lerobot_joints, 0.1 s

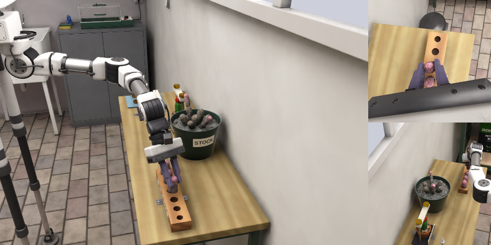R joints 8 85 92 74 103 58 -16, 716 -540 845, 19 -46 -87, -93 -37 0, 22. Torso joints 613. Camera 564 -1343 1455, 20 87 -45, 97 -22 0
{"j1.pos": 8.1, "j2.pos": 85.0, "j3.pos": 91.8, "j4.pos": 73.8, "j5.pos": 102.6, "j6.pos": 58.0, "j7.pos": -16.3, "grip.pos": 20, "t1.pos": 613.0}

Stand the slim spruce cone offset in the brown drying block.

{"j1.pos": 7.9, "j2.pos": 84.0, "j3.pos": 92.3, "j4.pos": 73.8, "j5.pos": 103.4, "j6.pos": 56.8, "j7.pos": -16.2, "grip.pos": 18, "t1.pos": 613.1}
